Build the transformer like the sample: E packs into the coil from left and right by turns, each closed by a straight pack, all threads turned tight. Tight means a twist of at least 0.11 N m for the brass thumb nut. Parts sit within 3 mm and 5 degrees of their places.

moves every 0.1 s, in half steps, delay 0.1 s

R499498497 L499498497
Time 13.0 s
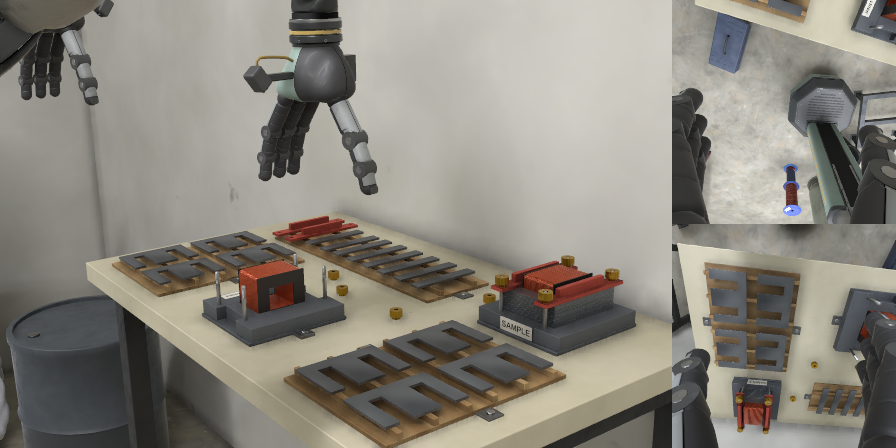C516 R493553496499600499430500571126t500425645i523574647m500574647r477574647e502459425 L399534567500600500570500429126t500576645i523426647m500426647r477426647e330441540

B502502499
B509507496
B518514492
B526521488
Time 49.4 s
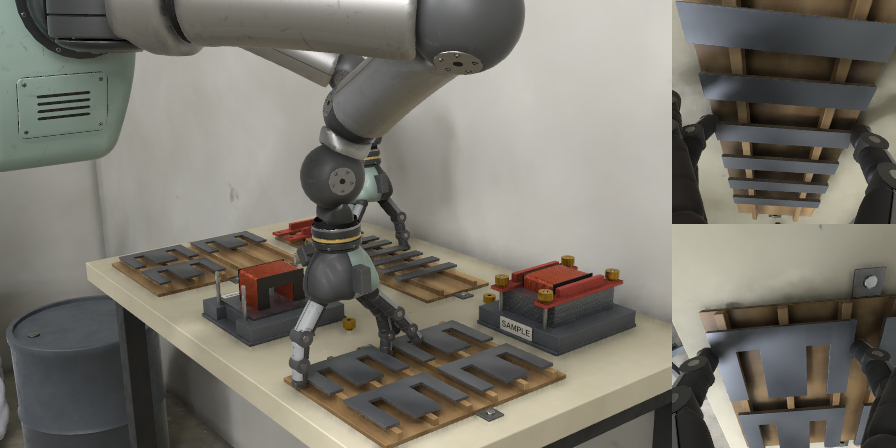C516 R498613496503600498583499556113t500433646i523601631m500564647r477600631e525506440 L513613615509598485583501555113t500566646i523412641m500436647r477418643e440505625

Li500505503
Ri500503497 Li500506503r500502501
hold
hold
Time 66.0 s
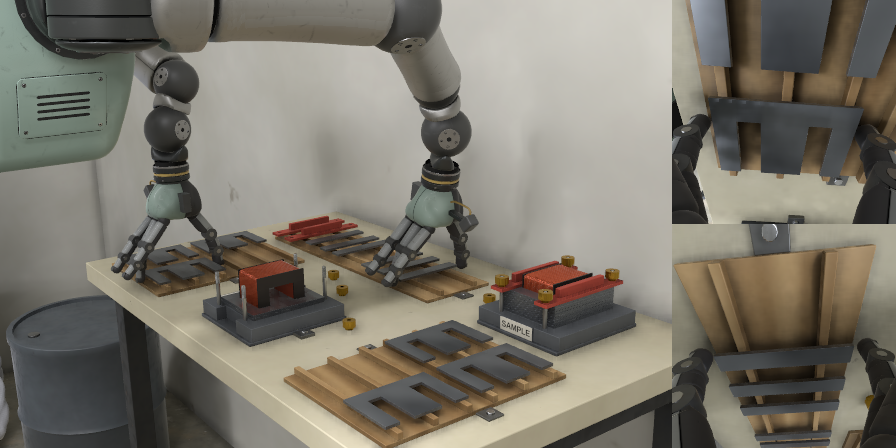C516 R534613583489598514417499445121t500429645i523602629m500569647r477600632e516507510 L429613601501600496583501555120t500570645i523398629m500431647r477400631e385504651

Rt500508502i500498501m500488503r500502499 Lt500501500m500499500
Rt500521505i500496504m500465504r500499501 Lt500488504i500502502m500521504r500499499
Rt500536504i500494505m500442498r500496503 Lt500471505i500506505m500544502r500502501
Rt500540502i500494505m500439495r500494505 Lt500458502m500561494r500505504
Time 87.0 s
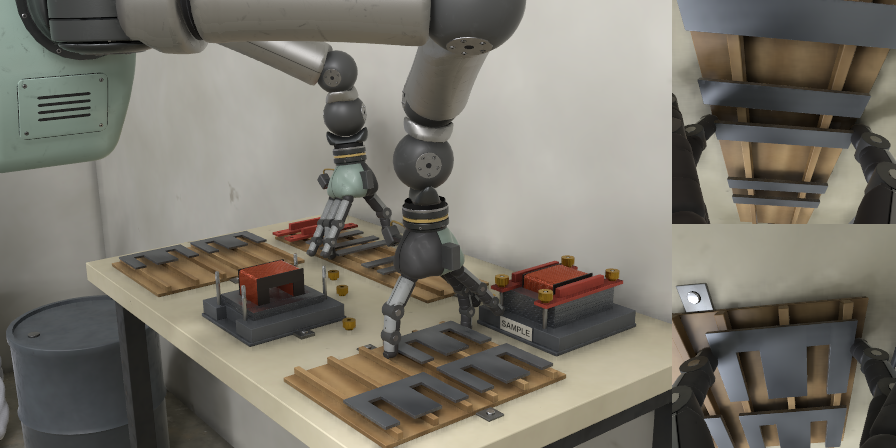C516 R527613516503600498583499555113t500434646i523603629m500564648r477603629e528503454 L507614624509598485583501556113t500567645i523408638m500437647r477408638e434506630

Li500493494r500493494
Li500493494r500493494
Lt500458501i500493494m500560493r500493494
hold
hold
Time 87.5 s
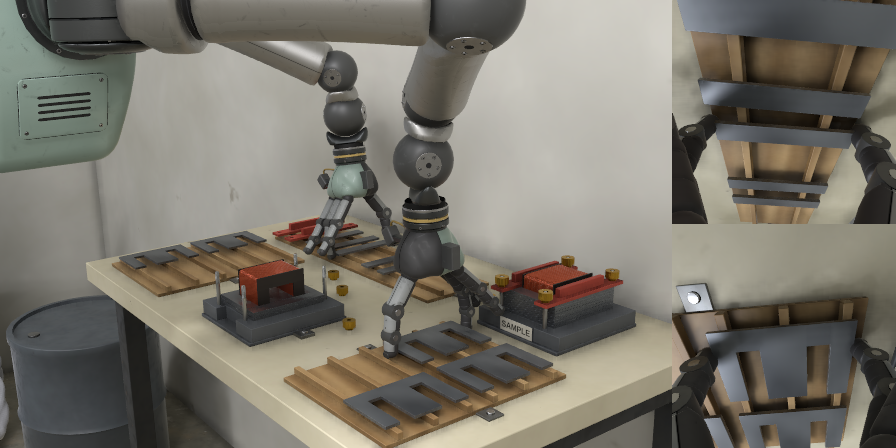C516 R527613516503600498583499555113t500434646i523603629m500564648r477603629e528503454 L507613624508598485583501556113t500567646i523401633m500436647r477402633e434506630

hold
R490480496499498497500 L496488500
R483458494499492497500 L496476500
R473440497499474497500 L492460495
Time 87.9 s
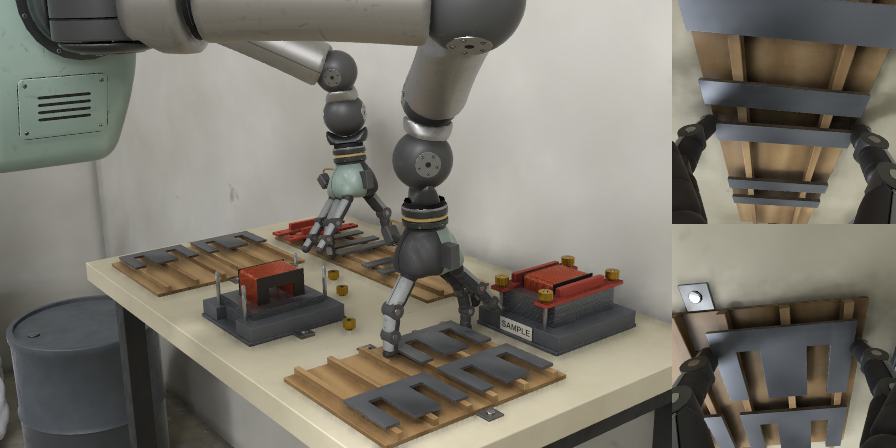C516 R526611515504600498582498557113t500433646i523603629m500564648r477603629e528502453 L507612624509598485583501556113t500567646i523399631m500436647r477399631e433504631

R466436502498454499500 L484450488
R462452507497436498500 L467456477
R463474510498422496500e502476520 L450472466
R463488510498416496500 L443486459
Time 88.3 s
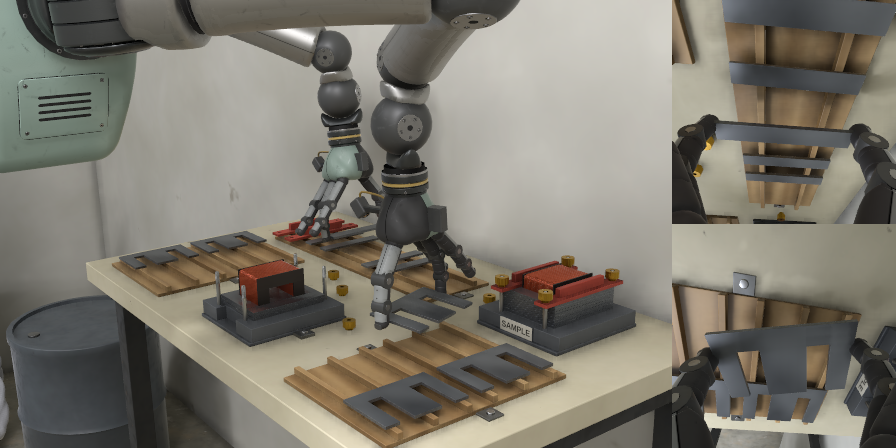C516 R519600516505600499555498583113t500433646i523603629m500564648r477603629e528496453 L502604620509598485583501556113t500567646i523399631m500436647r477399631e427499636

R465492511498416496500 L442494457
R464494508498416496500 L440498453
R464496508499416494500e501494517 L442498454
R467496508500416496500e501492510 L441498456e472496511
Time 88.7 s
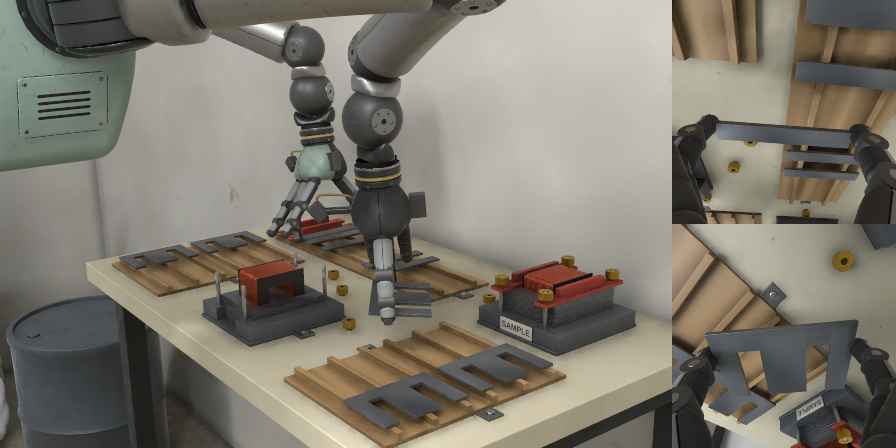C516 R512599519508600502494499600113t500433646i523603629m500564648r477603629e528494456 L490602611509598485583501556113t500567646i523399631m500436647r477399631e418499641

R467496508500416496500e501496503 L439498457
R467498508502416497500e500498504 L441498456
R464500508502416497500e500498504 L440500453
R468496510502416497500e500498504 L442500454
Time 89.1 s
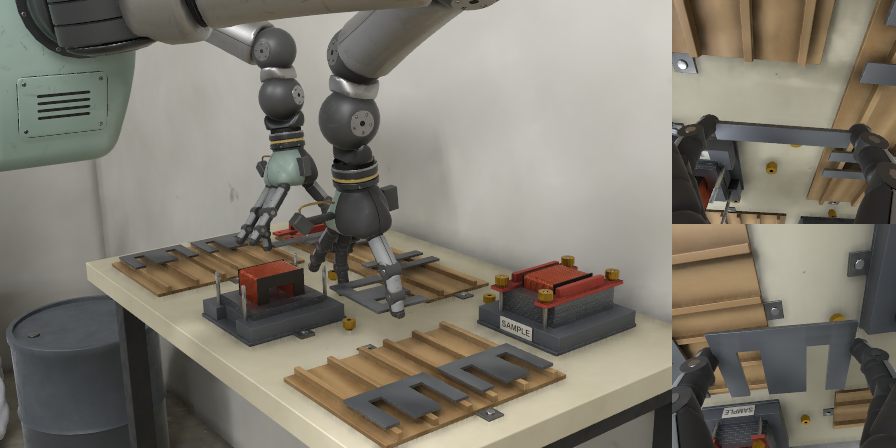C516 R505599521507599508436498577113t500433646i523603629m500564648r477603629e528493457 L478602601509598485583501556113t500567646i523399631m500436647r477399631e412498644

R466496509502414497500e500500504 L441500456
R467498508502414497500e501498503 L441498456
R467500508504416498500e500500500 L442498454
R466500509503416499500e500502507 L442498454
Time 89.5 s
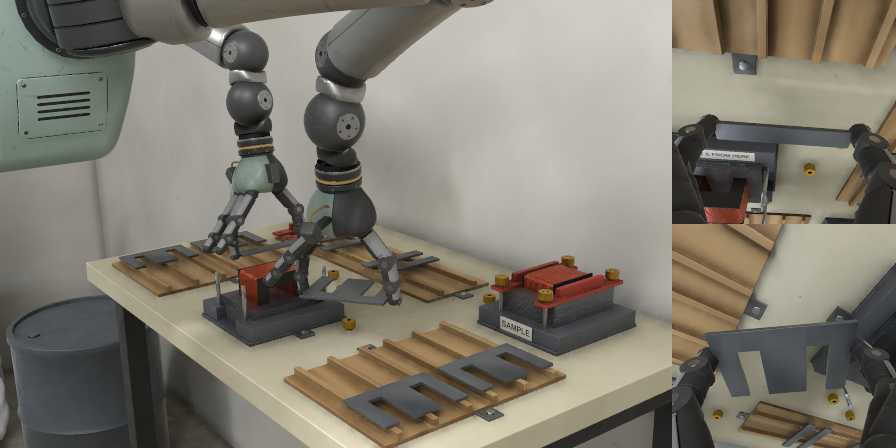C516 R498599523502599512403499523113t500433646i523603629m500564648r477603629e528493457 L465602591509598485583501556113t500567646i523399631m500436647r477399631e408499646

R466502509503416499500e501502510 L442500457
R465506511503416499500e502504520 L448500458
R465512511503420499500e502508527 L459504460
R468518518502446501500e502514539 L480506468
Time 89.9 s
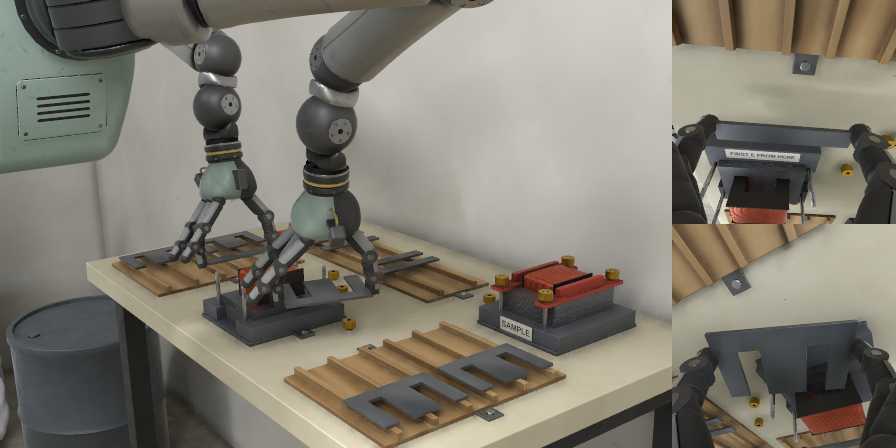C516 R491600526493599513408499462113t500433646i523603629m500564648r477603629e529494462 L454602582509598485583501556113t500567646i523399631m500436647r477399631e407501646

R473522521502474501500e502518539 L497508479
R483514515502490501500e500512526 L505504489
Re500500507
hold
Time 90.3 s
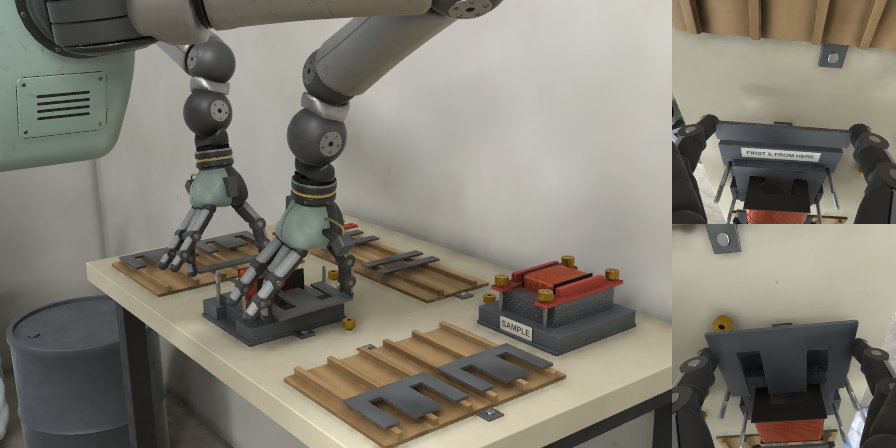C516 R486605529490599512417498444113t500433646i523603629m500564648r477603629e529496467 L453604578509598485583501556113t500567646i523399631m500436647r477399631e410502645

hold
hold
L498498499
hold
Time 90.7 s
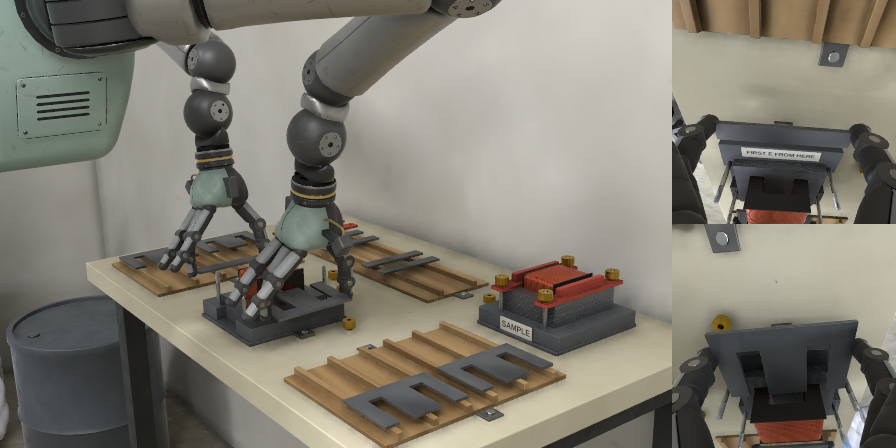C516 R486604529490599512417498444113t500433646i523603629m500564648r477603629e529496467 L453604578509598485583501556113t500567646i523399631m500436647r477399631e409502645

R499498497
R499498497
hold
hold
R494504506498500499500 L506500487
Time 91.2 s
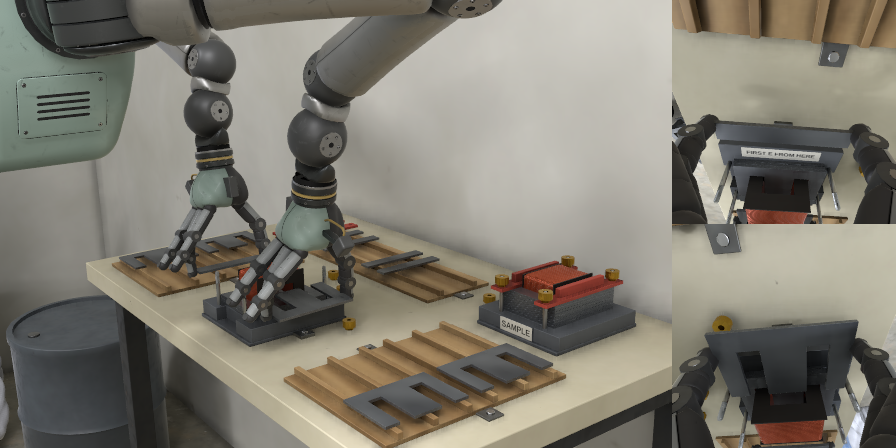C516 R486605529490599512417498444113t500433646i523603629m500564648r477603629e529496467 L453604578509598485583501556113t500567646i523399631m500436647r477399631e409502645

R490510512497500498500 L515502476
R490510515495500497500 L519502470498502499500
R493506512 L519502470
R491502511 L519502467499500497500
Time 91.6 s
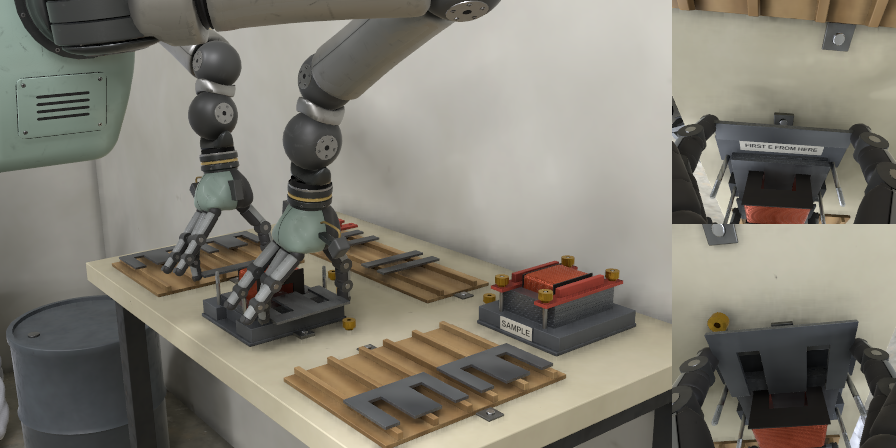C516 R485607532492599509417498445113t500433646i523603629m500564648r477603629e529497474 L456605573509598484584502555113t500567646i523399631m500436647r477399631e416504642

R489500510 L519502467499500497500
R488498511 L519502467498500499500
R486498515 L517502468498500499500
R487498518 L515504472498500499500
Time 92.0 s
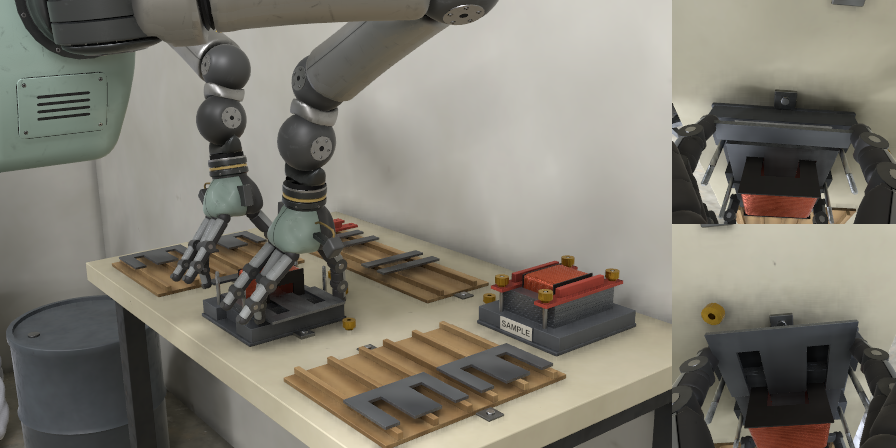C516 R483607534492599509417498445113t500433646i523603629m500564648r477603629e528498478 L461606566510598483583501555113t500567646i523399631m500436647r477399631e423506638

R486498519 L515506476
R486500515 L511506483498500499500
R489500510 L505506489
R494500506
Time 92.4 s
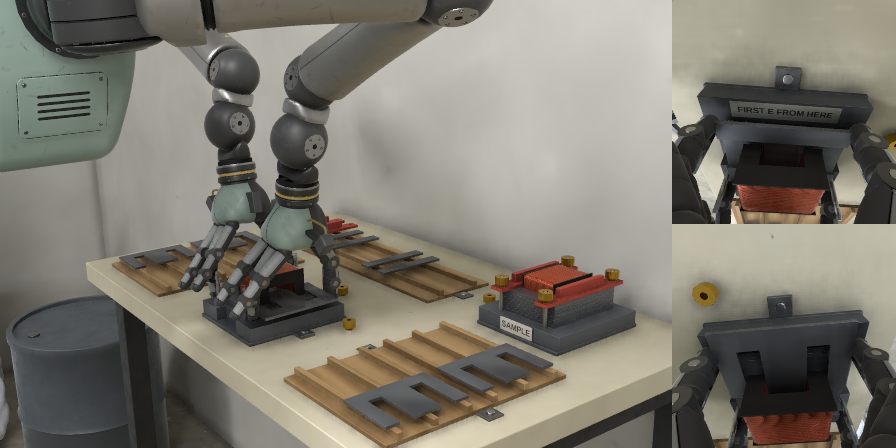C516 R481607538492599509417498445113t500433646i523603629m500564648r477603629e527498482 L464607562510598482584502555113t500567646i523399631m500436647r477399631e426508636

L498500496
hold
hold
R498502499t500531502m500454499 Lt500469503i500498498m500547499r500498498
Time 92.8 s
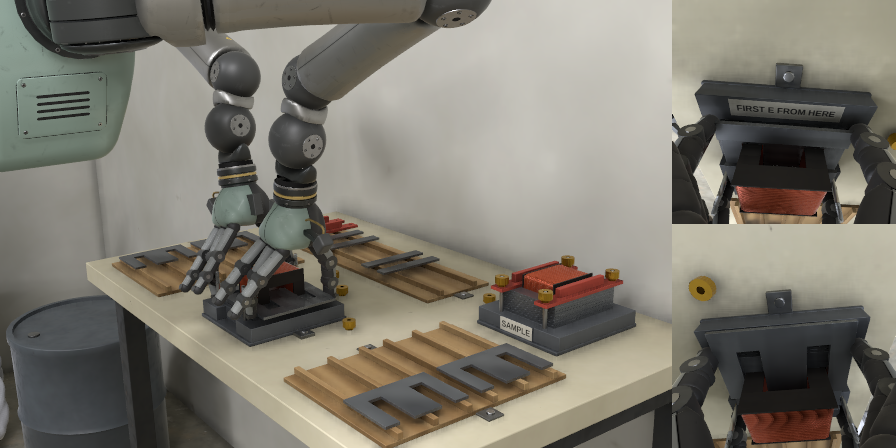C516 R480607539491599509417498445113t500433646i523603629m500564648r477603629e527499483 L464607562510598482583501555113t500567646i523399631m500436647r477399631e427508636

Rt500510502m500484503 Lt500489502i500499499m500516502r500499499
Rt500499500m500500501 Lt500501500i500499500m500499500r500499500
Li500499500
Rt500499500m500500501
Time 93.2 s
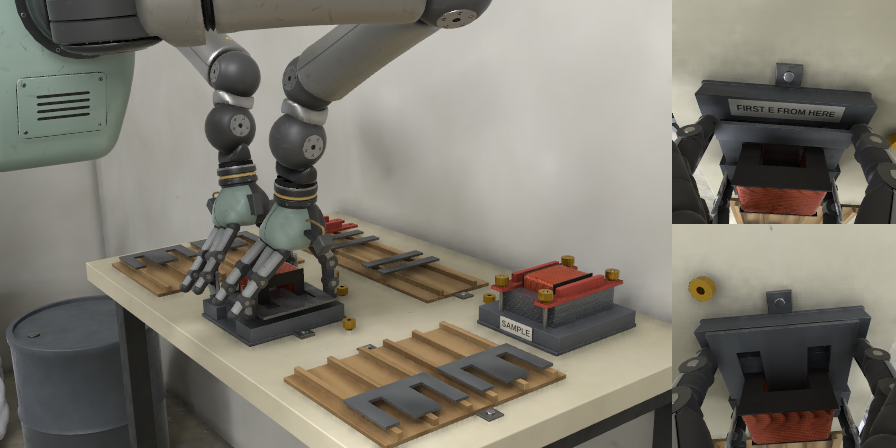C516 R480608539491599509417498445117t500432646i523603629m500567648r477603629e527499483 L464607562510598482583501555117t500569645i523399631m500434647r477399631e427508636

Lt500500501m500500501r500500501
Rt500498500m500501500 Lt500502501m500498501r500502502
Rt500494500m500505500 Lt500506500m500494501r500499500
Rm500506499 Li500499499m500495500
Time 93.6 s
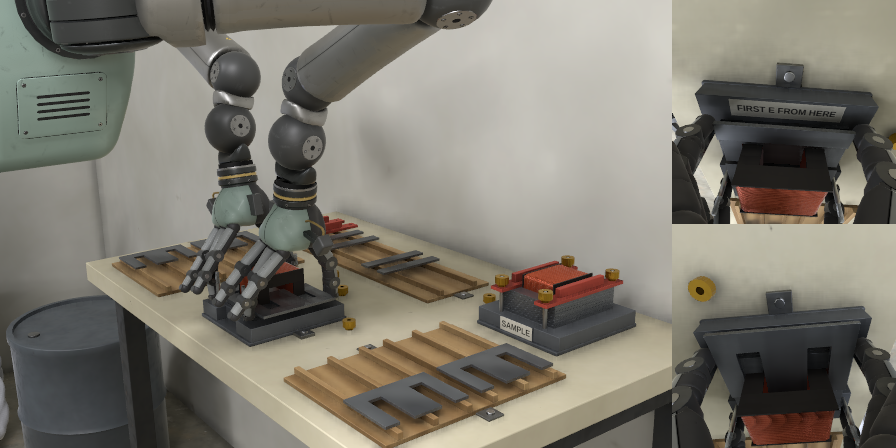C516 R480608539492599509417498445120t500430645i523603629m500568648r477603629e527499483 L464608562510598482584501555121t500571646i523399631m500432647r477400632e427508636

Rt500497500m500504499 Lt500502499i500498498m500498499
R499498497m500500499 Lr500498498
R505498489t500501500 L498498503503500499500
R510496480 L496496507504500500500i500497497
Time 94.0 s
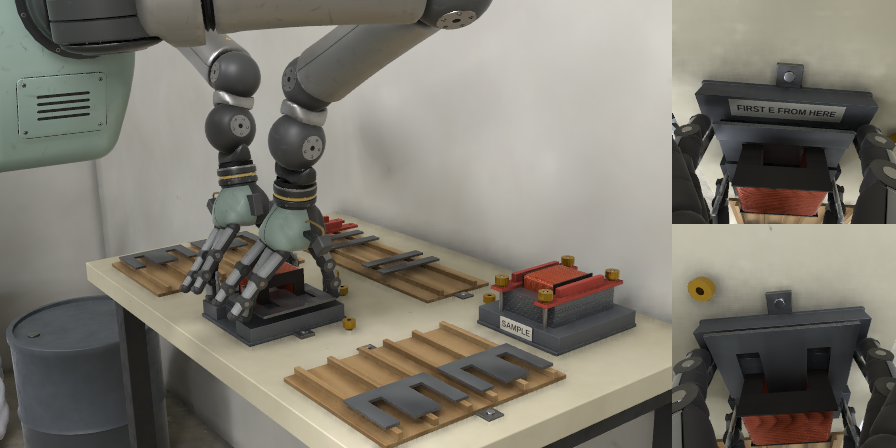C516 R480608538492599509417498445126t500425645i523603629m500572647r477603629e528499482 L464608562510598482584501555126t500574645i523400631m500429647r477398630e427508636

R517496473503500499500 L492496509508500503500
R519496470504500498500 L490496512508500503500e509486494
R516498470 L491496511507500504500i500496497
R512498477 L493498507
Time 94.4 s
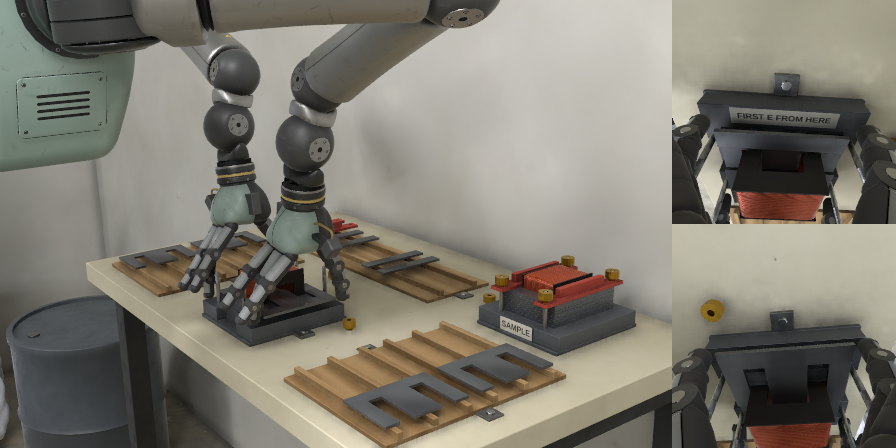C516 R484607532492599511417500445126t500426645i523603629m500572647r477603629e529498473 L463607564509599487584500555126t500574645i523400631m500428647r477398629e428505635

R506498487 L495500504i500498498
L496498502503500499500
L497498501
hold
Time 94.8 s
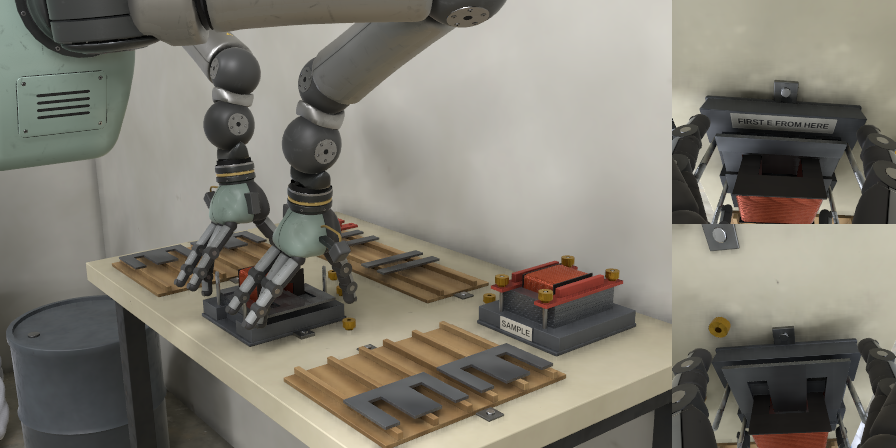C516 R486607530492599511417500445126t500426645i523603629m500572647r477603629e529498471 L462607565508599489584500555126t500574645i523397629m500428647r477398629e429505634

Rt500501500m500499500 Lt500498500m500502500
Rt500505500m500495500 Lt500494500m500505500
Rt500508500m500492500 Lt500491500m500508500
Rt500510500m500490500 Lt500489500m500510500
Rt500510499m500490499 Lt500490500m500505500
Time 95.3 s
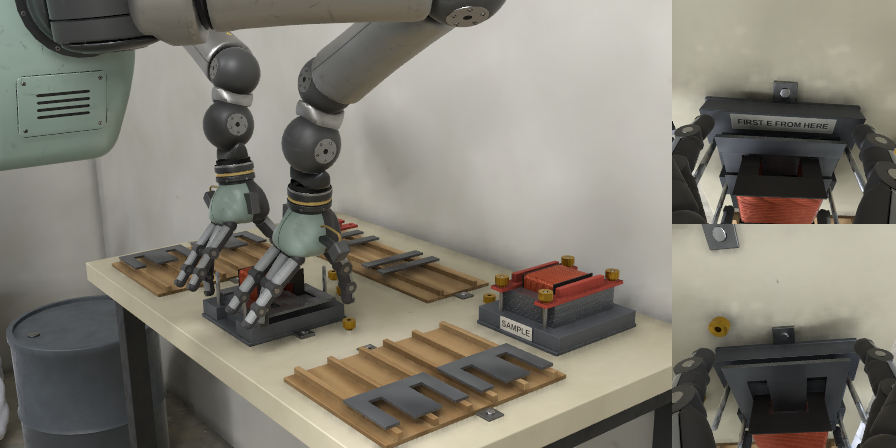C516 R486607530492599511417500445115t500432646i523603629m500565647r477603629e529498471 L462607565508599489584500555114t500567645i523397629m500435647r477398629e429505634

Rm500496499 Lt500494502i500502502m500513502r500502502
Rt500502500m500499500 Lt500505500i500501500m500501500r500499500
Rt500505501i500498502m500485501r500498502 Lt500503499i500500499m500502499
Rt500496500i500500501m500498500r500500501 Lt500498499i500499499
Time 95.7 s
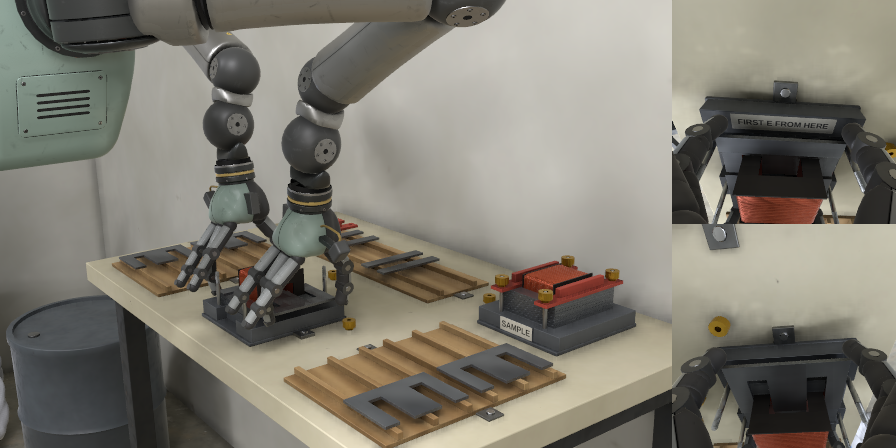C516 R486607530492599511417500445101t500439645i523603629m500558647r477603629e529498471 L462607565508599489584500555102t500563646i523399630m500444648r477397629e429505634

Rt500500499 Lt500495499
Rt500501499 Lt500489501i500500501m500515501r500501500
Lt500478501i500505504m500533499r500503502
R497500501i500501499r500501499 Lt500500499i500501500m500497500r500497498
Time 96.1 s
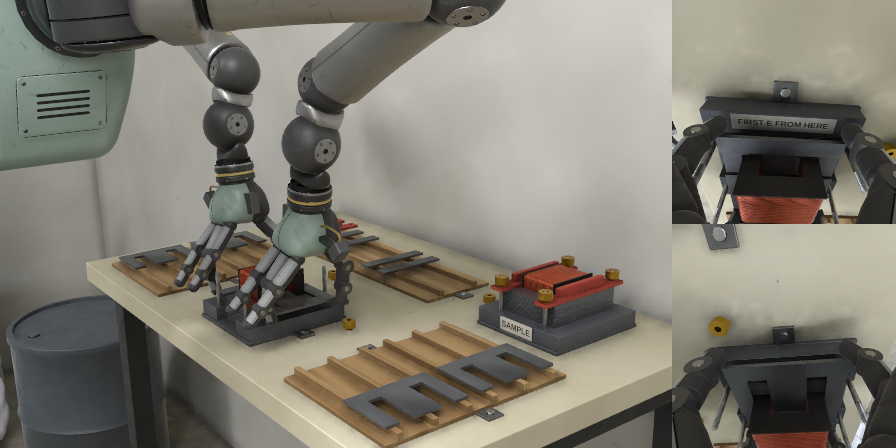C516 R486607530492599511417500445098t500440645i523601630m500556647r477601630e529498471 L462607565508599489584500555088t500557646i523397629m500451647r477400632e429505634

R493500507m500501500 Lt500505499i500499499r500498498
R488498516 Lr500497498
R484498521i500502498r500502498 Lr500496496
R483498520e497498531 Lr500496496
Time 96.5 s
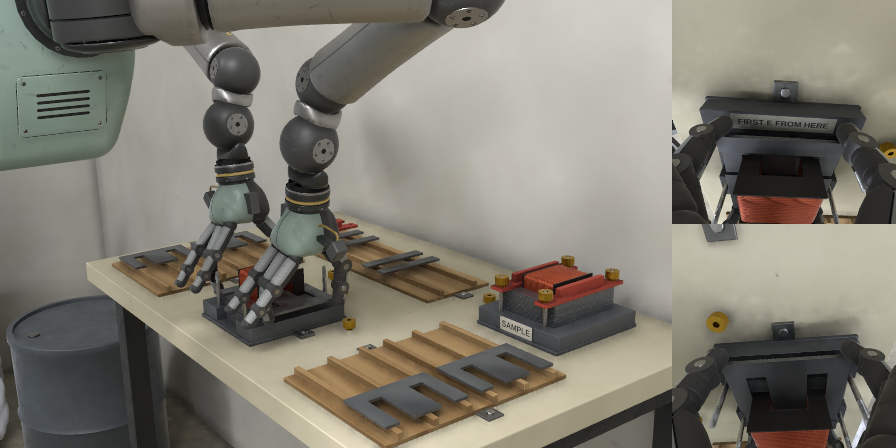C516 R484607532492599511417500445097t500442645i523601631m500557646r477601631e529498475 L462607565508599489584500555095t500558645i523397629m500445647r477401633e429505634

R484498518e496498528
R486498519e496502526
R489500514e497504519 L502500494
R492498509e499500513 L507498488
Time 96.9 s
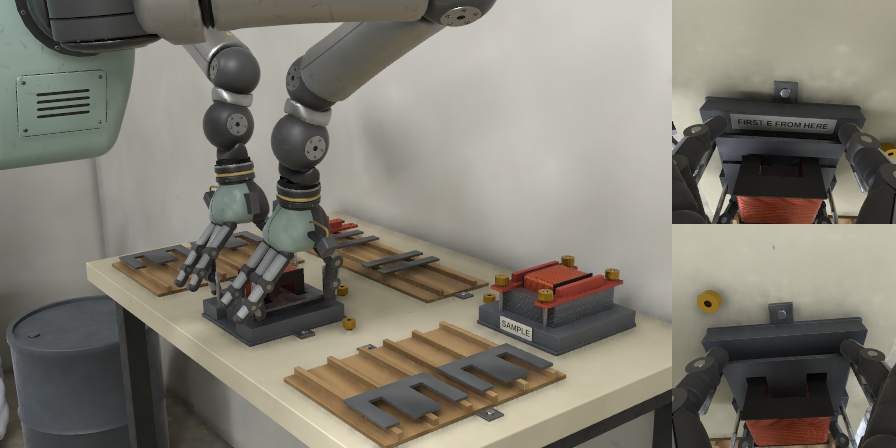C516 R481607537493599511417500445097t500441645i523601631m500557646r477601631e528498480 L462607565508599489584500555097t500558645i523397629m500443647r477398629e429505634

R495498504 L509498486
L506500490
hold
hold
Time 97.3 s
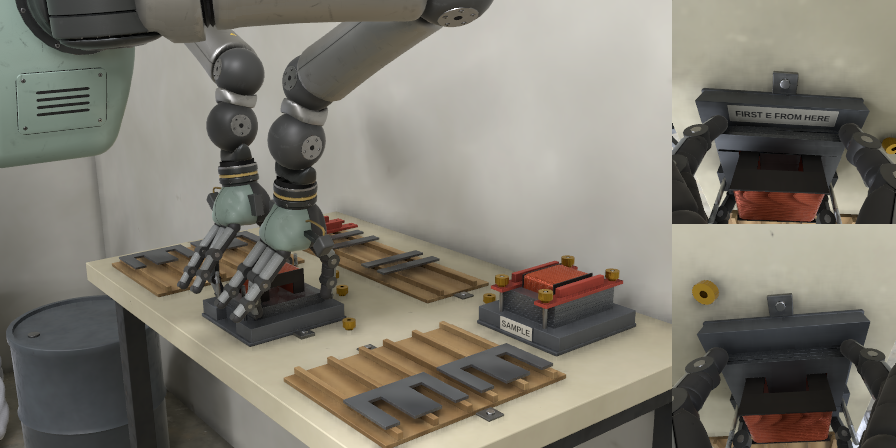C516 R481607538492599511417500445097t500441645i523601631m500557646r477601631e528498481 L464607563508599489584500555097t500558645i523397629m500443647r477398629e431505632

Lt500501500
hold
R499496497t500499500m500502500 Lt500502500m500499500
R509490486t500495500m500505500 L491494511t500506500m500495500
R518478476t500490500m500508500 L483490527t500511499m500492500
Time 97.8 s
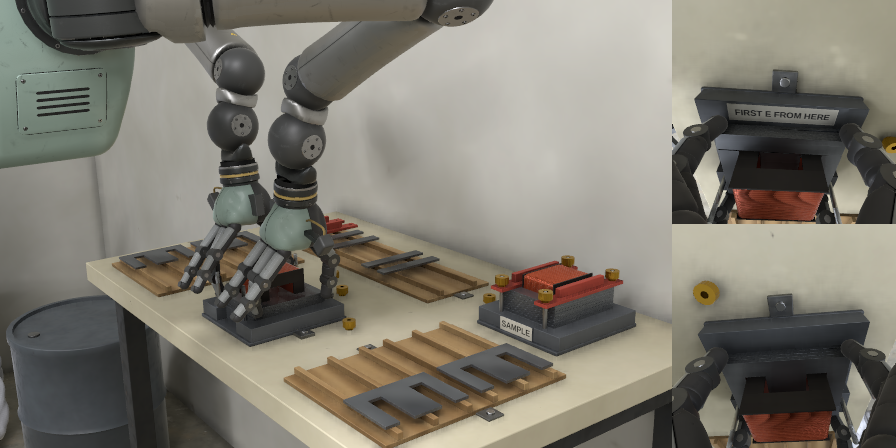C516 R482606537493599511417500445100t500440645i523601631m500559647r477601631e528498479 L463607564508599489584500555100t500560645i523397629m500442647r477398629e430505633

R522446483t500489500m500510500 L476488549t500511500m500490500
R527422505t500492501m500511500 L475490567502500501500t500508501m500489500
R541432544502500501500t500493500 L475496586t500507500
R556458576e493468526 L477500597502500504500t500504500
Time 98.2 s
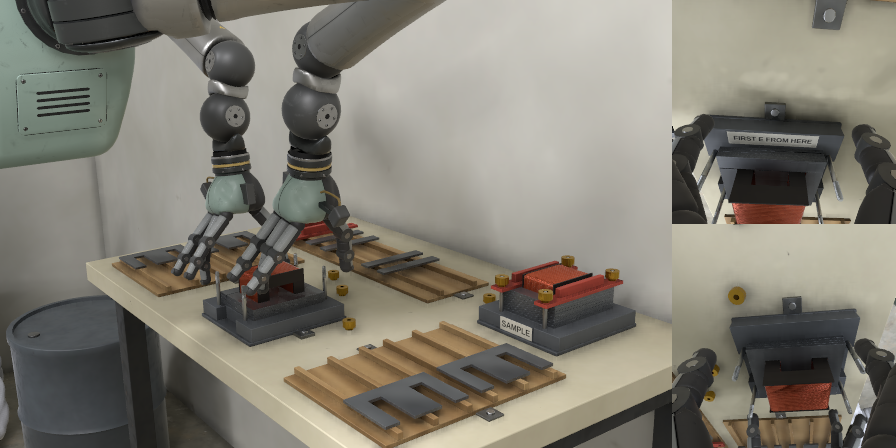C516 R489594538492599512417500445125t500429645i523601631m500571646r477601631e528489473 L459605577507599490584499555125t500571645i523397629m500429647r477398629e417502642

R566480591e492480547 L479500600
R571492594 L479500600503500502500e430480529
R569498593502500501500 L479500598505500503500
R568498590 L480498596
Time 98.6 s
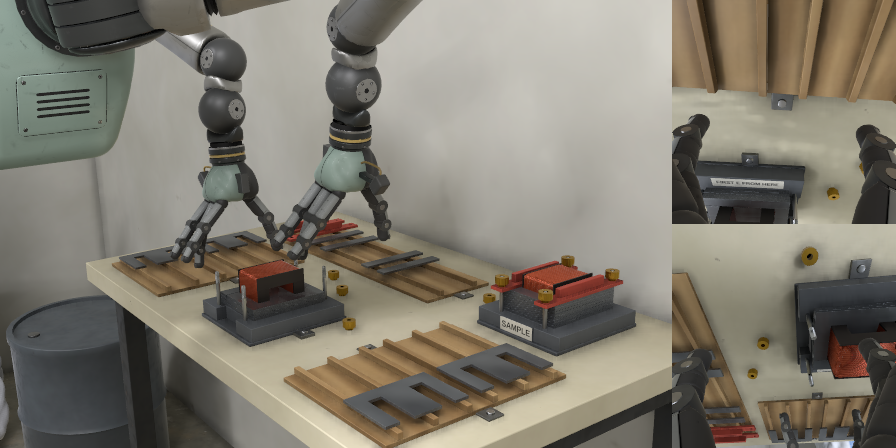C516 R504591559491599512417499445126t500426645i523601631m500572647r477601631e526487485 L454605600505600492584500555126t500574645i523397629m500428647r477398629e401498648

R568498588 L481498594503500502500
R568498590 L480498596505500503500
R569502593502500501500 L479498598
R568512588e460520590 L480500596503500502500e464490505
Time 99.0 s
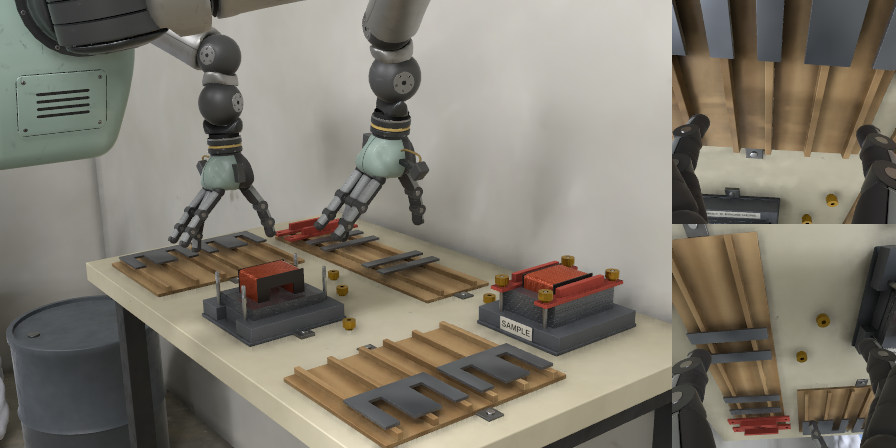C516 R519591579489599512417498444126t500426645i523601631m500572647r477601631e521489501 L450605621503600494584501555126t500574645i523397629m500428647r477398629e388497651

R559538572503500499500 L481500590503500502500
R544560554 L484498582505500503500
R527564529 L487498563
R512548510 L493496538
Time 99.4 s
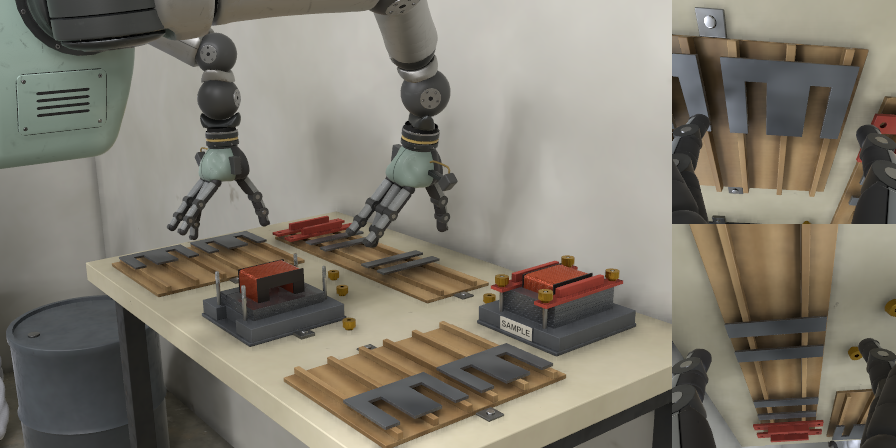C516 R528602592489599513417498444126t500426645i523601631m500572647r477601631e513499516 L446606640501600496584501555126t500574645i523397629m500428647r477398629e382496651

R506526499 L495496516
L498498503
hold
hold
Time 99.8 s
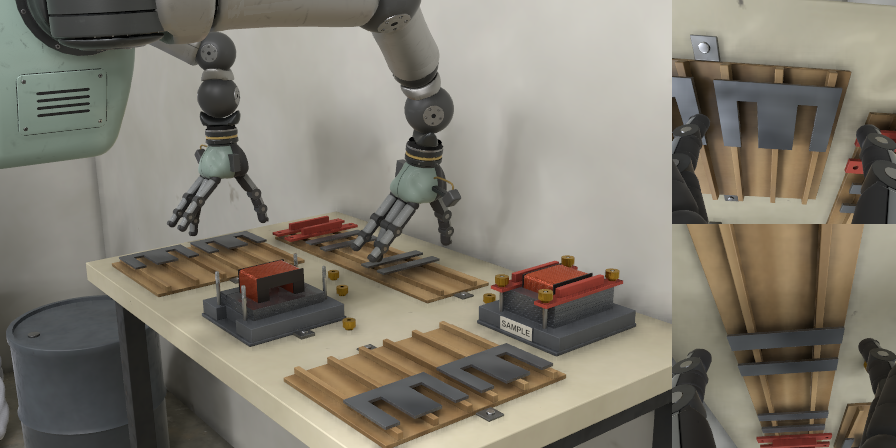C516 R529606592490599514417499444126t500426645i523601631m500572647r477601631e512501517 L446606642501600496584501555126t500574645i523397629m500428647r477398629e381496651

L499498497
hold
L500496496
R499496494
L500496496
hold
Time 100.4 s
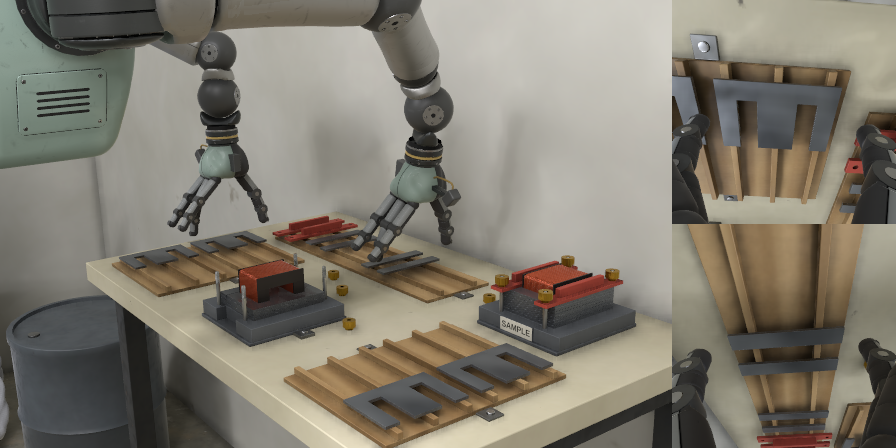C516 R529606592490599514417499444126t500426645i523601631m500572647r477601631e512501517 L446605642501600496584501555126t500574645i523397629m500428647r477398629e381496651

hold
hold
R495512497 L494510498500498500500
R494524498 L489522498
R495528497500502500500 L489528498
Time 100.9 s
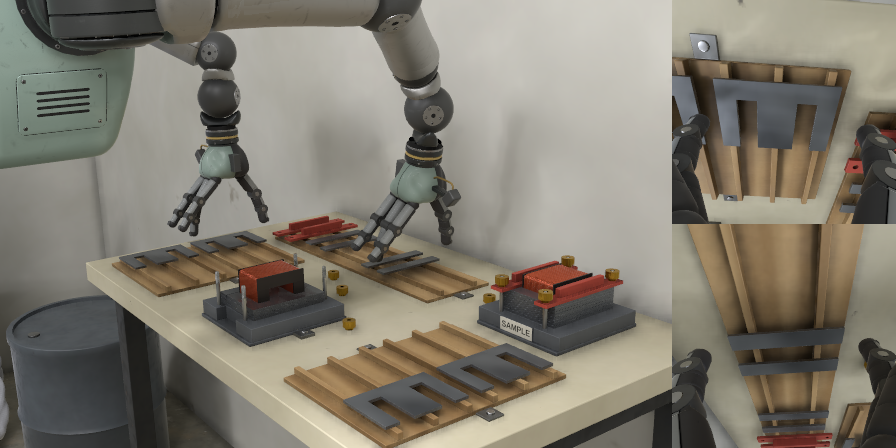C516 R529607592490599514417499444126t500426645i523601631m500572647r477601631e511503518 L445607642501600496583501555126t500574645i523397629m500428647r477398629e381497651

R495526497 L493524500502498501500
R496522495 L497520498
R499514497 L498514496500500500500
R499506497 L499506497
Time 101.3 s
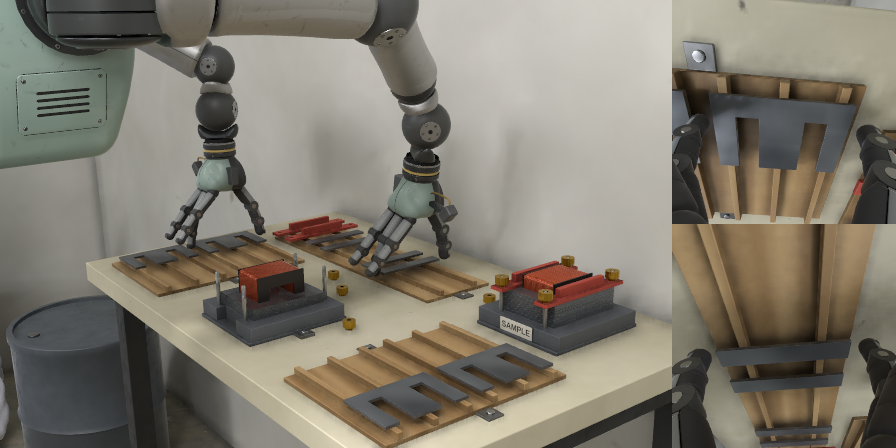C516 R528613592490599513416499445126t500426645i523601631m500572647r477601631e510506519 L444613642501600497583501556126t500574645i523397629m500428647r477398629e382499651

hold
L499498497
hold
Rt500502500i500502498m500498500r500502498 Lt500498500m500501500
Rt500506500m500495500 Lt500495500m500505500
Rt500509500m500492500 Lt500492500m500508500
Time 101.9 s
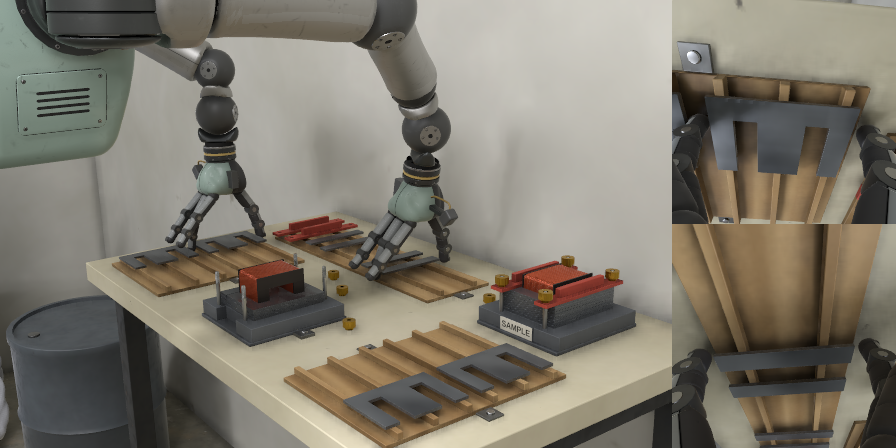C516 R528614592490599514416499445126t500427645i523601631m500571647r477601631e510506519 L444613642501600496583502556126t500573645i523397629m500429647r477398629e382500651

Rt500508500m500497500 Lt500490500m500510500
Rt500508502i500501499m500487503r500501499 Lt500494502i500502502m500511503r500501502
Rt500521504i500499501m500462503r500499501 Lt500481505i500506505m500533505r500504503
Rt500535503i500496504m500440497r500496503 Lt500465504m500556499r500506505
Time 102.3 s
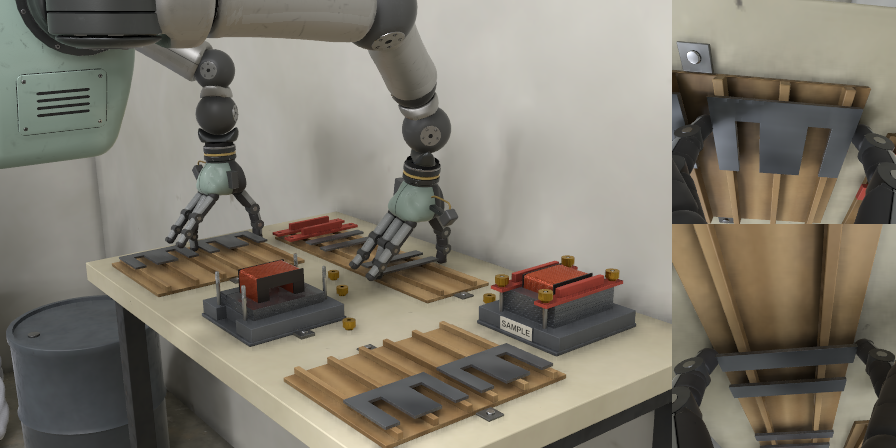C516 R528614592490599514416499445115t500433645i523600632m500566647r477600632e510506519 L444613642501600496583502556116t500567645i523398630m500434647r477397629e382500651

Rt500539503i500493505m500439495r500494505 Lt500461503i500506505m500560496r500508507
Rt500542501i500493505m500439493r500493505 Lt500458500i500506505m500560493r500506504
Ri500493505r500493505 Li500506505r500504503
Rt500542500i500493504r500494504 Li500507505r500504502
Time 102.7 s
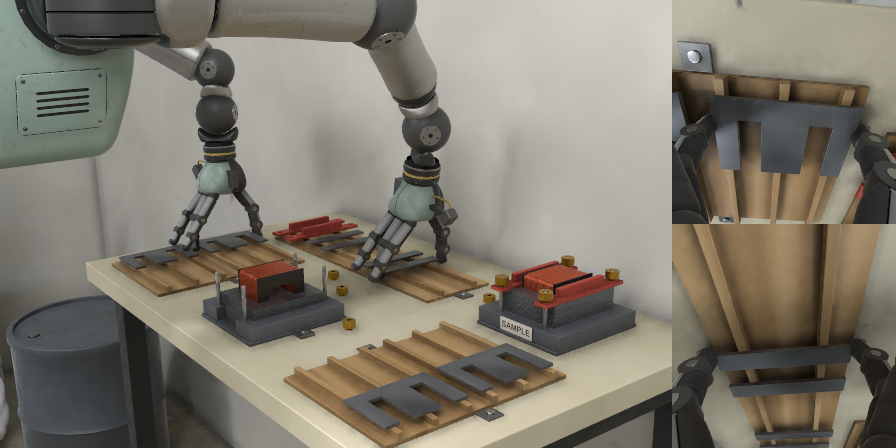C516 R528613592490599514416499445113t500433646i523593637m500563648r477593637e510506519 L444613642501600496583501556113t500566646i523405636m500436648r477408638e382499651

Ri500493504r500494504 Lm500561493r500505503
Ri500494504r500495503
Ri500493504r500496502 Lt500460501i500494496r500494496
Li500487489r500485488
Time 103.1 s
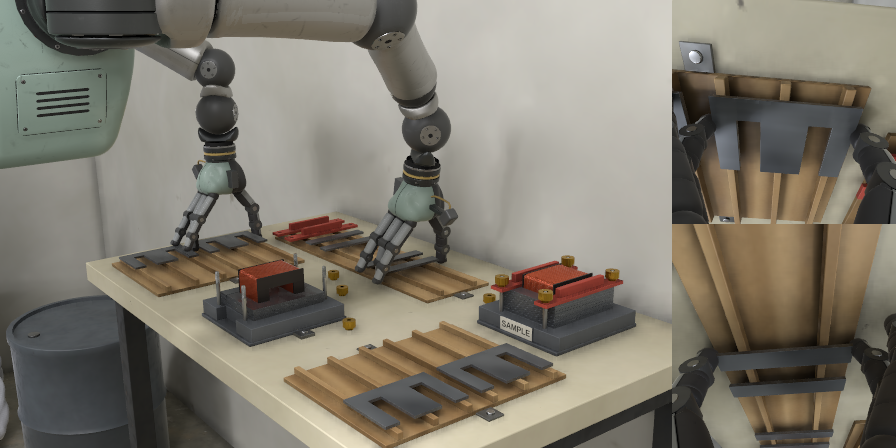C516 R528613592490599514416499445113t500433645i523585642m500564648r477586641e510506519 L444613642500600496583502556113t500566646i523408638m500436648r477410639e382499651

Ri500498501r500497502 Li500484486r500483486
Ri500499500r500496502 Li500491492r500490491
Li500499499r500499499
Li500504504r500503503
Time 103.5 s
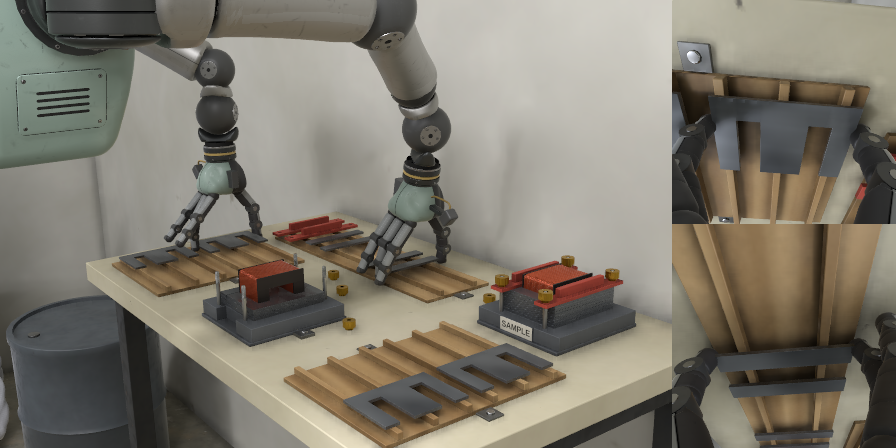C516 R528613592490599513416499445113t500433645i523581644m500564648r477582644e510507519 L444613642501600496583501556113t500566646i523394626m500436648r477395627e382499651

Ri500497501r500498501
hold
hold
hold
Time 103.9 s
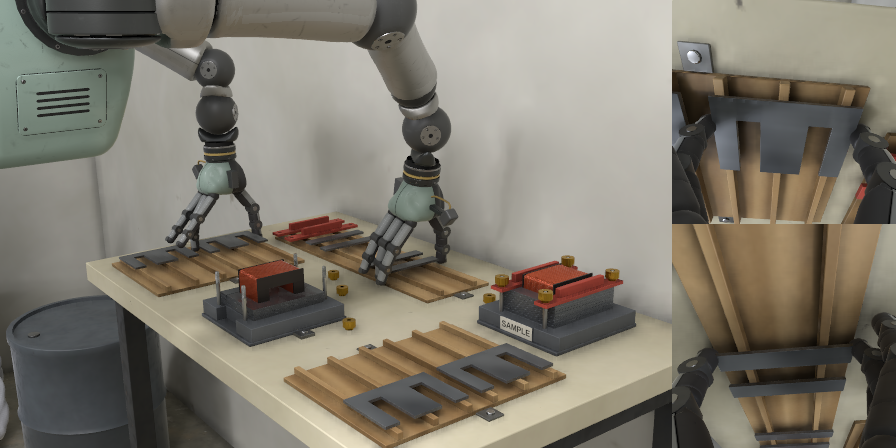C516 R528613592490599513416499445113t500434645i523578645m500564648r477580645e510506519 L444613642501600496583501556113t500566646i523398630m500436648r477398630e382499651

Ri500507497r500507496
Ri500517490r500517490
Ri500519489r500518488
Ri500518487r500514489
hold
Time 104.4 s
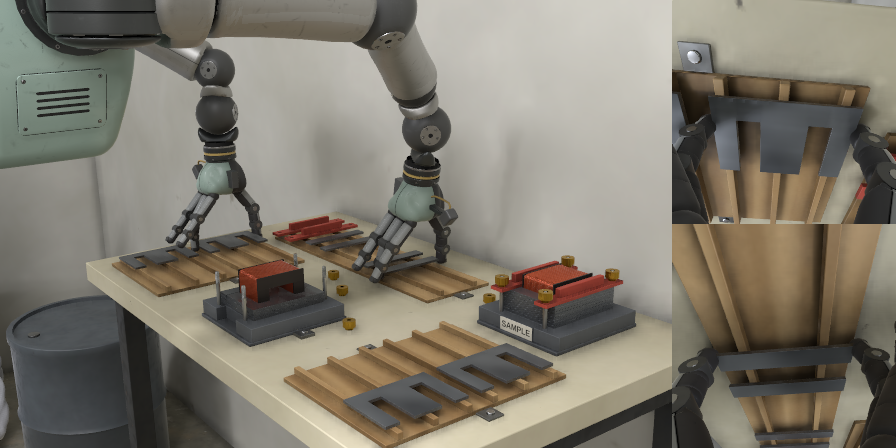C516 R528613592490599514416499445112t500434645i523598633m500564648r477595635e510506519 L444613642501600496583501556113t500566646i523398630m500436648r477398630e382499651

Rr500507494
Ri500505495
Rr500507494
hold
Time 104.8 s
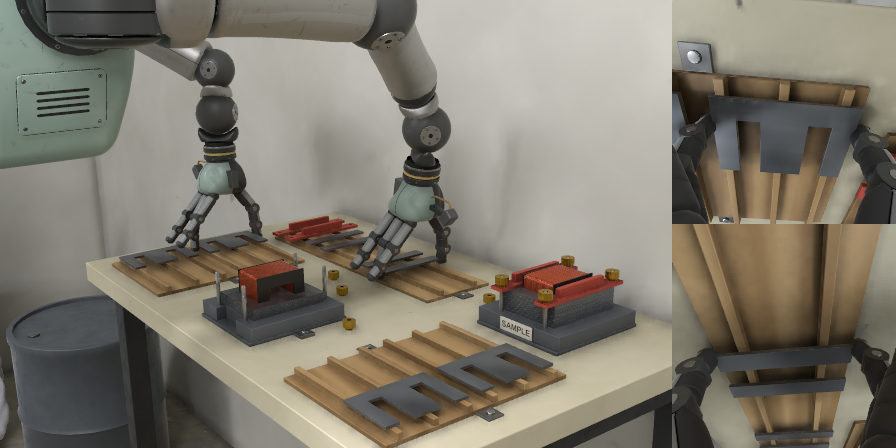C516 R528613592490599513416499445113t500433645i523599632m500564648r477600631e510506519 L444613642501600496583501556113t500566646i523398630m500436648r477398630e382499651

hold
hold
hold
R499476494 L498482496
R496448491 L500464493
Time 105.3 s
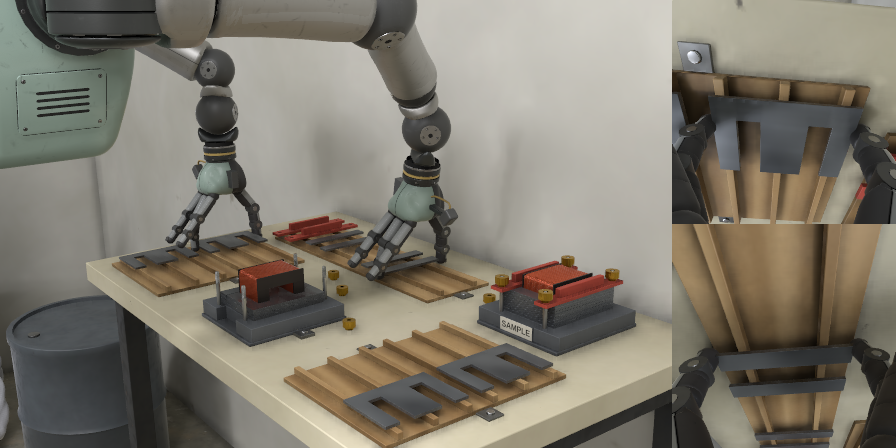C516 R528613592490599513416499445113t500434646i523600632m500564648r477603628e511505518 L444613642501600496583502556113t500566646i523398630m500436648r477398630e382499651

R489420479 L504446474e497474501
R482408461 L508440450498500499500
R468428430 L512454425497500498500
R455460403 L515478408497500498500
